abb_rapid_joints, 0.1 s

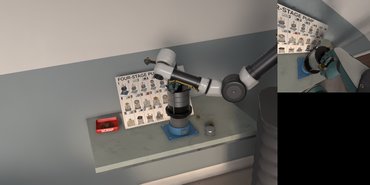R joints 38 -3 71 -42 -111 85, 522 -316 280, 0 0 -100, -15 -99 0, 18, tips 11 29 123, 23 62 125, 5 63 124, -10 43 56, -22 42 51. Torso joints 447. Base. Camera 247 947 880, 31 -85 -43, -95 -30 -9
MoveAbsJ [38.0,-2.6,71.2,-41.8,-110.8,85.3], vmax, fine, tool0;
g_MoveTo 18.0;
Set_thumb [10.7,29.3,123.3];
Set_index [23.2,62.1,124.8];
Set_middle [5.3,62.5,124.2];
Set_ring [-9.8,42.7,55.8];
Set_little [-22.0,41.7,50.6];
Set_torso [447.3];
Set_base [0.0,0.0,0.0];

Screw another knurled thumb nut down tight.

MoveAbsJ [38.1,-2.6,71.0,-41.7,-110.8,85.3], vmax, fine, tool0;
g_MoveTo 33.1;
Set_thumb [14.3,22.6,123.8];
Set_index [23.5,70.2,124.8];
Set_middle [5.8,70.8,124.8];
Set_ring [-9.8,40.0,60.4];
Set_little [-21.5,40.1,55.1];
Set_base [-0.1,0.0,0.0];
